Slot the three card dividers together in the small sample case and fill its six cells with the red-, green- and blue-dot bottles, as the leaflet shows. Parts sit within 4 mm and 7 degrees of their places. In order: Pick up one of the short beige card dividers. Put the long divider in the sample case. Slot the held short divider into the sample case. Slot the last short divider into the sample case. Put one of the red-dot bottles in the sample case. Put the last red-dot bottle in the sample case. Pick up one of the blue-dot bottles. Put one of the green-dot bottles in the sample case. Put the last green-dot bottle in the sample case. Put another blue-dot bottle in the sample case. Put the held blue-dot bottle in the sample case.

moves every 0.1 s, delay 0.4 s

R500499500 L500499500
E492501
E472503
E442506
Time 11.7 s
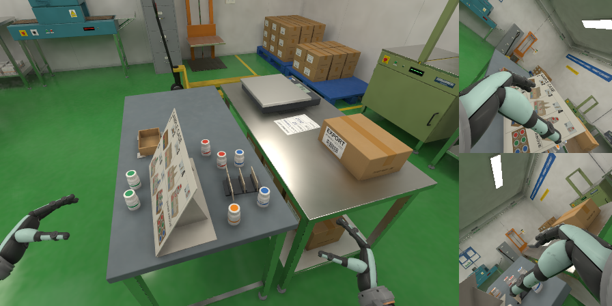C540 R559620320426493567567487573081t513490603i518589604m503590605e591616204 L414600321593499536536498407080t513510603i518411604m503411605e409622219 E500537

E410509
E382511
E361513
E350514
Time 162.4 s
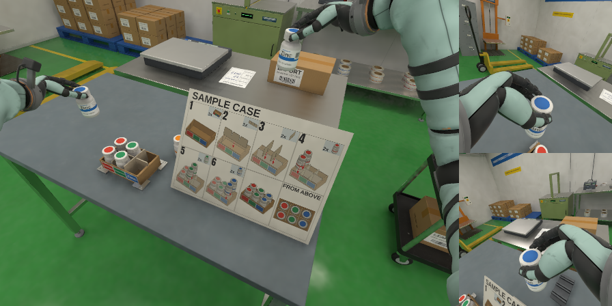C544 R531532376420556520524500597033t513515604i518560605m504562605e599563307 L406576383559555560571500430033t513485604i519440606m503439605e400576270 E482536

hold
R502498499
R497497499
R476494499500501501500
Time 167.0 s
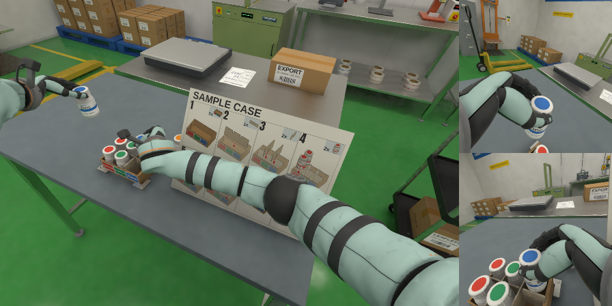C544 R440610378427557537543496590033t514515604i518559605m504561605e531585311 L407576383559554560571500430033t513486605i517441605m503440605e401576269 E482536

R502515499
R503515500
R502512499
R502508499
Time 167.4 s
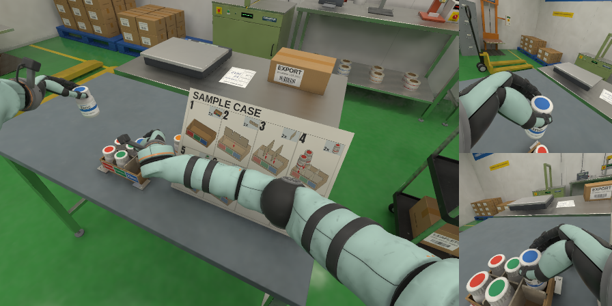C544 R440613378427557537543496590033t514515604i518559605m504561605e530586309 L407576383559554560571500430033t513486605i517441605m503440605e400576269 E482536

R502504499
hold
R502499499 Lt500477495i500513497
hold
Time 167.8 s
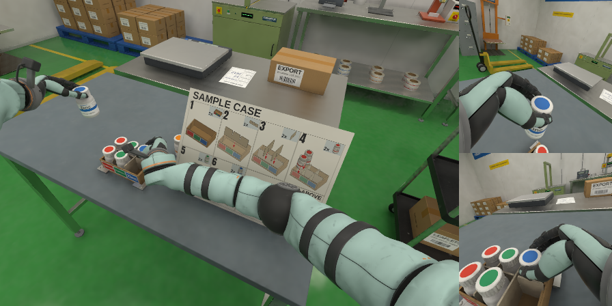C544 R440621378427557537543496590033t514515604i518559605m504561605e528588308 L407576383559554560571500430033t513486605i517441605m503440605e400576269 E482536

hold
hold
hold
Rt500511498i500493498m500496499
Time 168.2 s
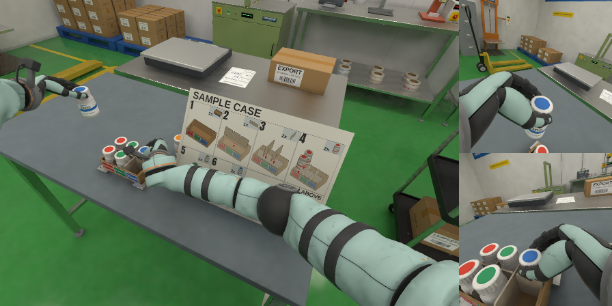C544 R440622378427557537543496590033t514515604i518559605m504561605e528588307 L407576383559554560571500430033t512486605i518441605m503440605e400576269 E482536

Rt499500500i500499500m500499500
Rt500499500i500501500m500501500
Rt500499500i500502500m500502500
Rt500499500i500502500m500503500
Rt500498500i500503500m500503500 Lt503476494
Rt499496500i500507500m500505500
R501497498t499498500i500506500e499495503 L502498498
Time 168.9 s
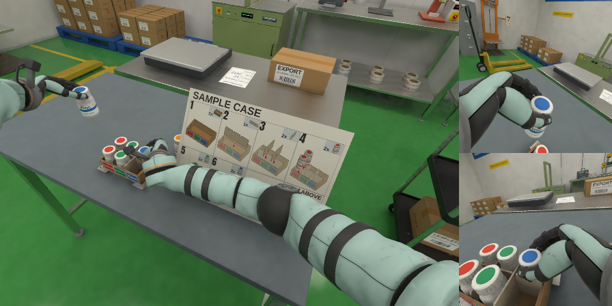C544 R440622378427557537543496590036t514513605i518560605m504562605e528588307 L407576383559554560571500430033t511486605i518441605m503440605e400576269 E482536

R503490497e503495505 L505499496500496500500
R505482496500499500500e508498505 L508501493500492500500
R507480490500498501500i499500500e514505502 L509504488500488501500
R509480482501496502500t500501500e519513499 L511507483499485501500
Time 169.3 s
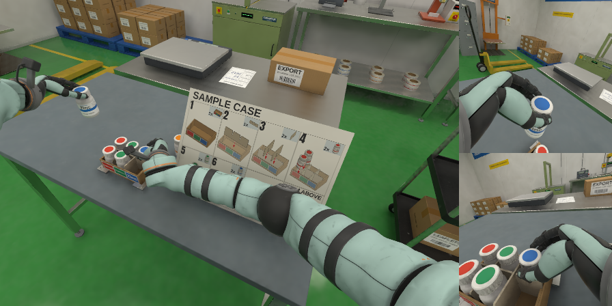C544 R440622378427557537543496590042t514511605i518564605m503565605e528588307 L407576383559554560571500430033t512486605i518441605m503440605e400576269 E482536

R510487468501493503500e524524491 L519506480499484500500
R511494457501492504500e528530485 L526505479499483500500
R514498453501491505500 L530507480500483500500
R518501453501491504500 L532511482500483500500
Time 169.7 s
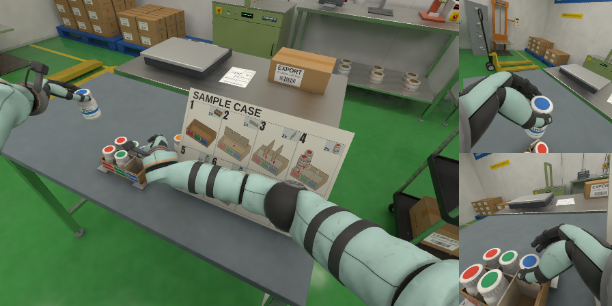C544 R442616376426557536542496591046t513510605i518568605m503568605e533588309 L408577380552555566578500438033t512486605i518441605m503440605e401581267 E482536

R523500456500491503500e538516489 L531515484499482500500
R529497459499490503500e542509492 L529519485499482500500
R536492467499490502500e548501496 L527523487499483500500
R541487475499490501500e551492500 L524525489499483500500
